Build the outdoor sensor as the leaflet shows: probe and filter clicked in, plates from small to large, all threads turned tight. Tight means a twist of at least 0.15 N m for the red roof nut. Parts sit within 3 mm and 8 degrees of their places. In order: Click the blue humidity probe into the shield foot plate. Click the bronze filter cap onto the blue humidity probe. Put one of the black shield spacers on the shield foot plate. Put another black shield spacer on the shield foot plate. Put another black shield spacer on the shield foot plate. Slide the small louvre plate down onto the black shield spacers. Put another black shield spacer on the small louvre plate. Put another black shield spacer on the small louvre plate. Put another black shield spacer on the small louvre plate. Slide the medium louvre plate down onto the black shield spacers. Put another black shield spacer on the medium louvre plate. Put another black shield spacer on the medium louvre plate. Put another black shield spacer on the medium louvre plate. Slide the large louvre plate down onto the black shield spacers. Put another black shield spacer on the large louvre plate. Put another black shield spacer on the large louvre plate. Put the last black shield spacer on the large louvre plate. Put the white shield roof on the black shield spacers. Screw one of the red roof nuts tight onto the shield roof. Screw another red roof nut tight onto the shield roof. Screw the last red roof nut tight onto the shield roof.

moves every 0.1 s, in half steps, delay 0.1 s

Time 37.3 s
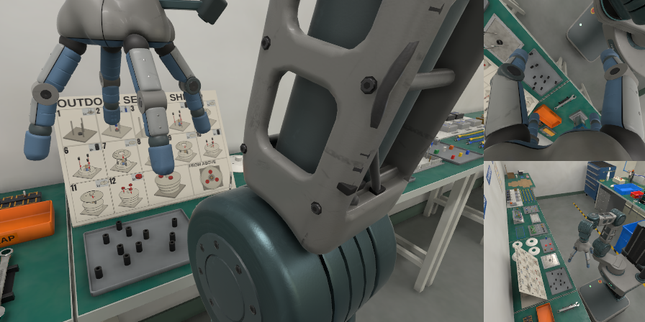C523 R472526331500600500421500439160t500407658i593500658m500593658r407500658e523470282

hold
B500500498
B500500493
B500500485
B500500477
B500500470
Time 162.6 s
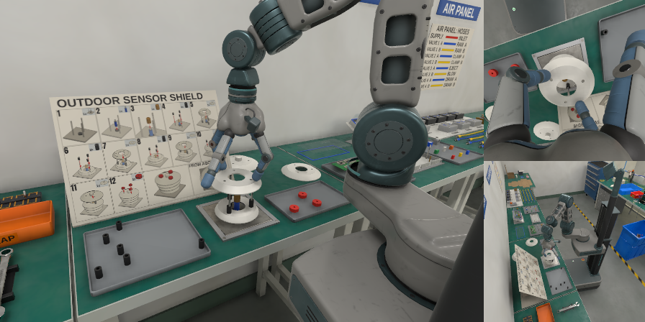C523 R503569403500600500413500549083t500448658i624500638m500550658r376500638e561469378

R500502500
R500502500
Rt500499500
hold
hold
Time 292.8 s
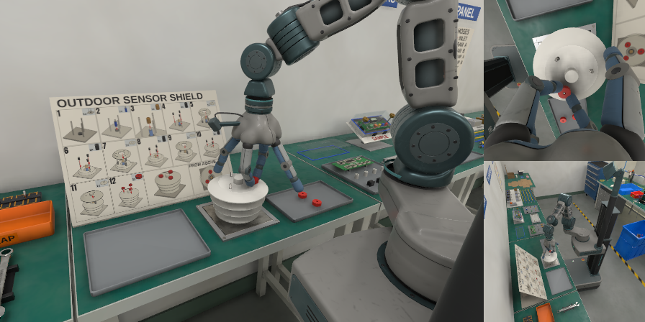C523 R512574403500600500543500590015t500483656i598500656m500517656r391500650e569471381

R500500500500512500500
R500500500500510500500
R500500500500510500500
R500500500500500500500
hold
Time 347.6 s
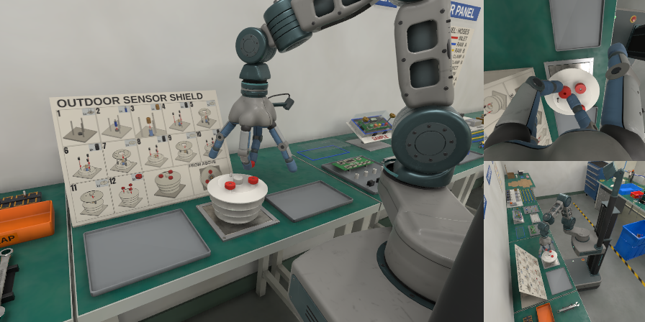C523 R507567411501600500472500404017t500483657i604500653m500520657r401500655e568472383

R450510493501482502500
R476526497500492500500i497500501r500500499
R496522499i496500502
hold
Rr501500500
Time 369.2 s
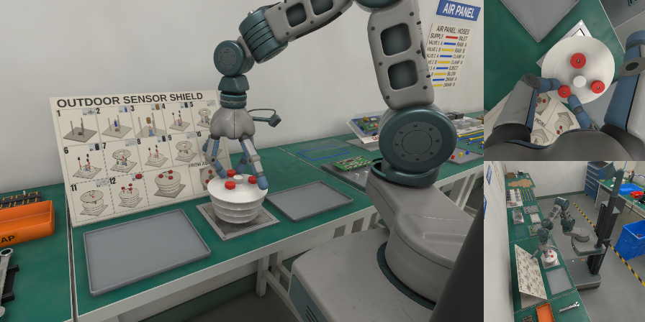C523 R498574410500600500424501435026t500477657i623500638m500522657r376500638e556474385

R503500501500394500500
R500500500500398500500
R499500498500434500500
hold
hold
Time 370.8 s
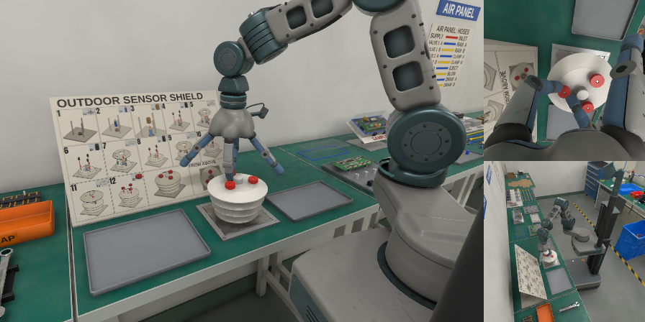C523 R498574410500600500491500400015t500483656i618500643m500516656r383500644e557475386

R501502502502516499500i493500505r507500505
R501502502502524499500t500531478i493500505r507500505
R501502502502536499500i494500504r507500505
R501502502502548499500i494500504r507500504
R501502502502558499500r506500504
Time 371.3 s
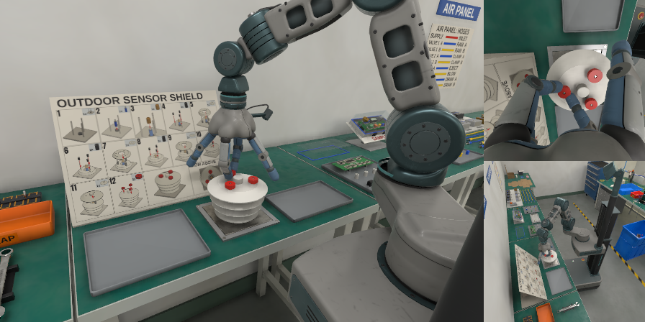C523 R498574410500600500470500405015t500483656i608500650m500516656r393500651e557475386

R501502502501566502500
R501502502501568502500r504500502
R501502502502568499500r500500499
R501502502501568497500
R501502502500568500500r502500500
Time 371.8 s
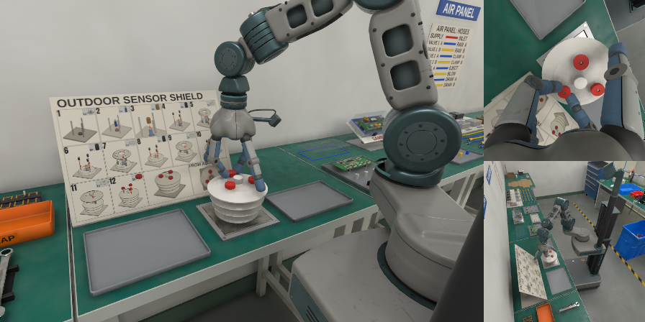C523 R498574410500600500422500437014t500483656i605500653m500516656r398500654e557475386

R501502502500568500500r505500502
R501502502502568499500
R501502502501566497500
R501502502499566498500
R501502502500566500500
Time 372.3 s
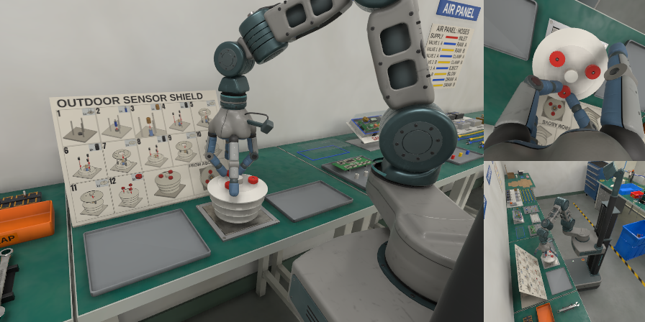C523 R498574410500600500400500493014t500482656i605500653m500516656r402500655e556474386

R503502501500562500500
R502502499500546500500
R500502500499530498500
R500502500499516498500
hold
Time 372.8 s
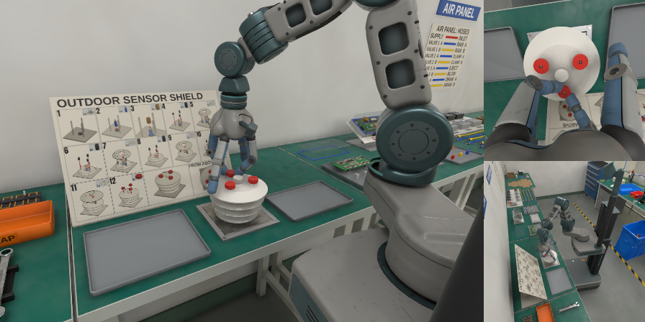C523 R498575411500600500406500534014t500483656i605500653m500516656r403500655e556474386

hold
Rt500524485m500463472
Rt500509496m500486493
Rt500499500m500501500
Rt500497500m500503500
Rt500495500m500504500
R500500500
R500500500i501500499m500503500r498500499
Rt500497501
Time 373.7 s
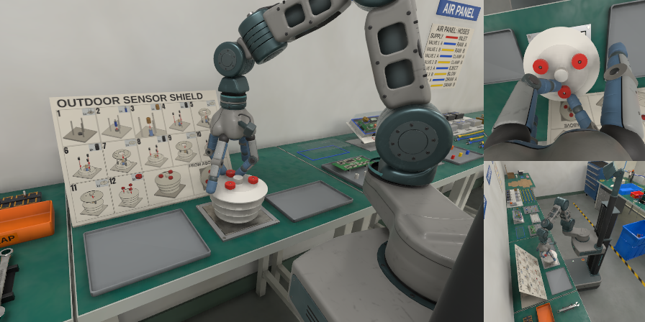C523 R498575411500600500407500536023t500479656i605500653m500521657r403500655e556474386

hold
R500498500500492500500
R500498500500480500500e507506502
R500498500500444500500i502500499r498500499
R502498499500410500500i510500494m500501500r487500493
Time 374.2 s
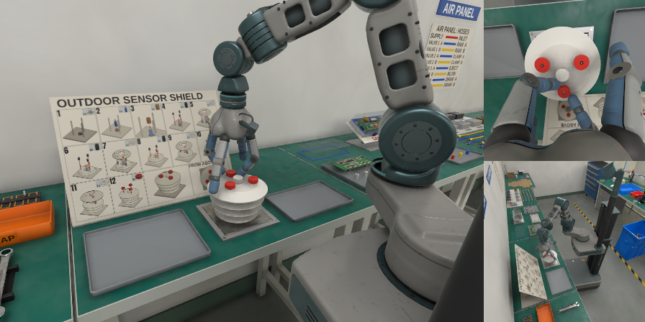C523 R498574411500600500403500524028t500476657i606500652m500523657r401500655e556474386

R500500500500394500500i513500491m500502500r483500490
R500500500500392500500i511500492r485500491
R500500500500390500500t500499501i507500494r488500491
R500500500500390500500i506500495r491500492
R500500500500392500500i505500495r493500494
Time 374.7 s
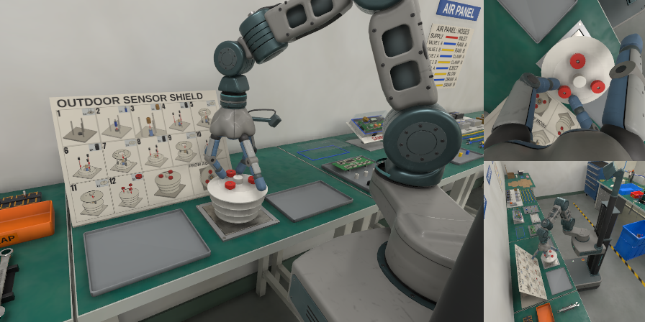C523 R498574410500600500426500433030t500475657i619500642m500525657r382500643e557475386

R500500500500400500500
R500500500500436500500
R500500500500476500500r499500499
hold
hold
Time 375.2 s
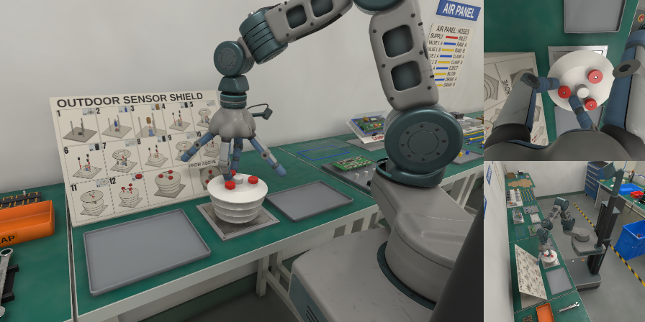C523 R498574411500600500476500403031t500475658i624500639m500525657r377500638e557475386

Rt500505500m500496501
hold
R500502500t500505500m500496500
Rt500505500m500495500
Rt500505500m500495500
Rt500501500m500495500
Rt500500499m500494499
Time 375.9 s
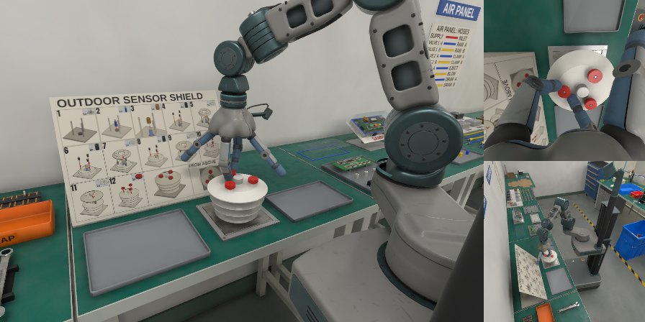C523 R498574410500600500476500403020t500481659i624500639m500520658r376500638e557475386

Rm500493499
Rm500493499
Rt500502499m500497499
Rt500516492i499500501m500478487r502500502
Rt500528483i496500504m500461471r504500504
Rt500535475i493500506m500452456r507500506
Ri493500506r507500505
Ri493500506m500453457r507500505
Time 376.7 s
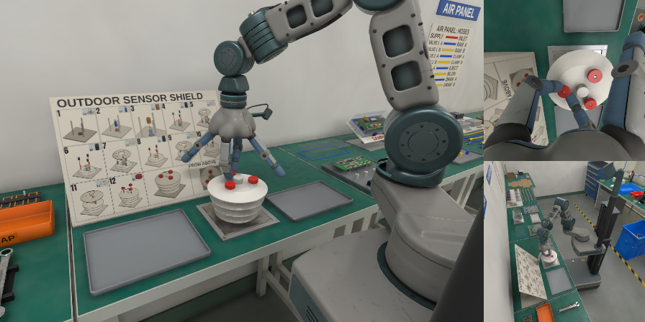C523 R498574410500600500476500403015t500482656i620500641m500516657r380500641e557475386

Rt500533477i493500505r507500505
Ri494500505r507500505
Ri495500504r507500505
Ri494500504r507500505
R501502502502502499500i498500501r507500504
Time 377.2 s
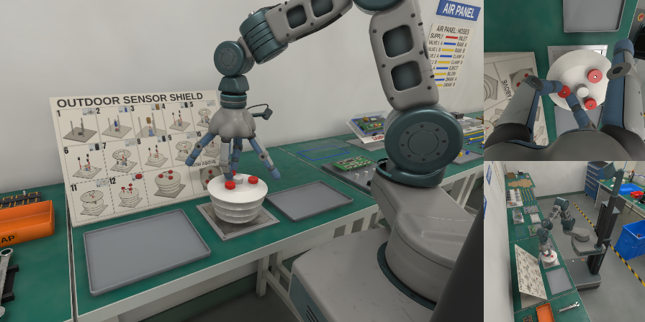C523 R498574410500600500476500403014t500482656i611500649m500516657r390500649e557475386

R501502502502506499500r508500504
R501502502500514500500i498500501r506500503
R499502503500520500500i496500502r506500503
R501502502502522499500i495500503
R501502502502522499500
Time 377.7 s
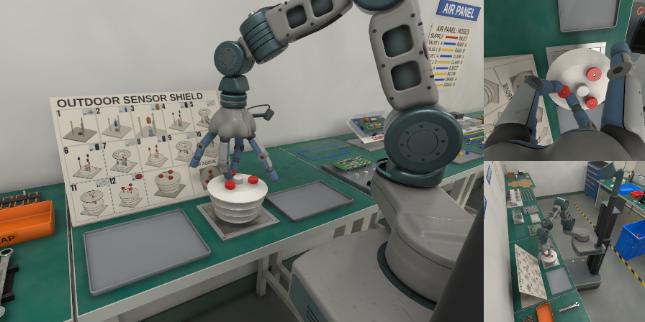C523 R498574410500600499468499405014t500482656i607500651m500516657r400500654e557475386

R501502502502522499500i495500502
R501502502500522500500
R501502502500518500500
R501502502502512499500i496500502
R501502502502510499500
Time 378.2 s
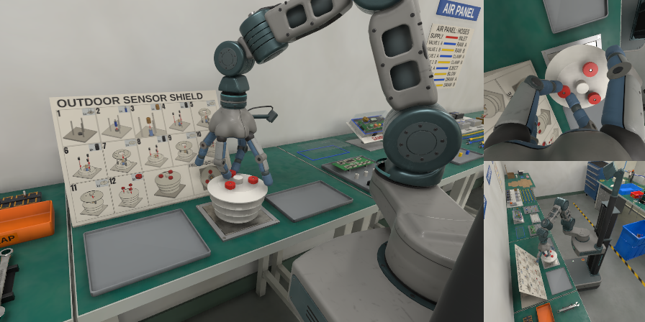C523 R498574410500600499453499412015t500482656i600500654m500516657r402500656e557475386

R501502502502510499500
R501502502500510500500
R501502502500510500500
R501502502502508499500
R501502502502508499500
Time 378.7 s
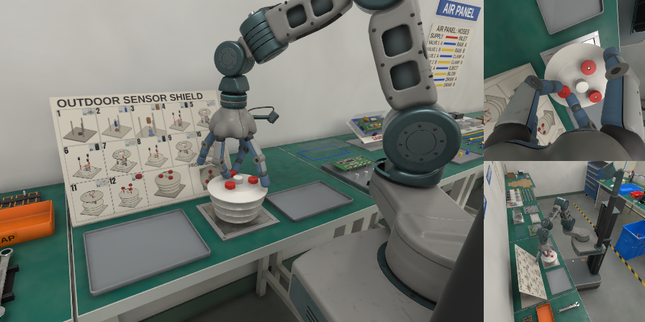C523 R498574410500600499446499416014t500482656i597500656m500516657r402500656e557475386

R501502502502508499500
R501502502500510500500
R501502502500510500500
R501502502502510499500
R501502502502514499500
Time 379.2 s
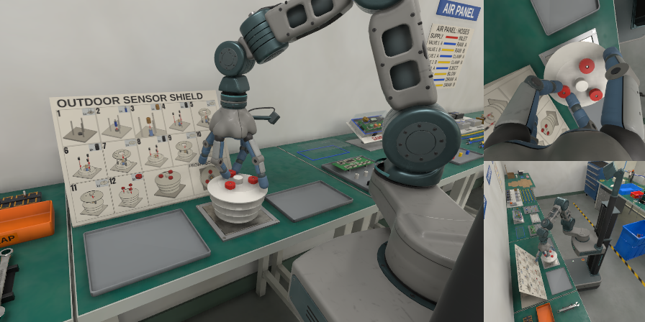C523 R498574410500600500440499420014t500482656i597500656m500516657r402500656e557475386

R501502502500520500500
R501502502500522500500
R501502502502522499500
R501502502502524499500
R501502502499524498500
